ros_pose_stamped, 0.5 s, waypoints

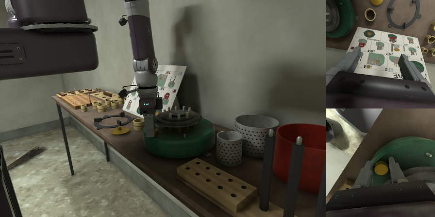R 317 -63 81, 0 -1 -100, 64 77 -1, 41. L 487 241 338, 0 -1 -100, 0 100 -1, 94. Base. Camera -36 -625 352, 57 77 -28, 80 -60 -6
right_pose: {position: {x: 0.3166, y: -0.0631, z: 0.0808}, orientation: {x: -0.339, y: -0.941, z: 0.004, w: 0.001}}
right_gripper: {position: 0.0408}
left_pose: {position: {x: 0.4869, y: 0.2406, z: 0.3379}, orientation: {x: 0.000, y: 1.000, z: -0.004, w: 0.001}}
left_gripper: {position: 0.0940}
base: {forward: 0.0000, left: 0.0000, turn_left: 0.000}

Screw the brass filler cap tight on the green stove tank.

right_pose: {position: {x: 0.3147, y: -0.0677, z: 0.0810}, orientation: {x: -0.057, y: -0.998, z: 0.001, w: 0.003}}
right_gripper: {position: 0.0368}
left_pose: {position: {x: 0.4868, y: 0.2409, z: 0.3374}, orientation: {x: 0.000, y: 1.000, z: -0.004, w: 0.000}}
base: {forward: -0.0001, left: 0.0000, turn_left: 0.000}
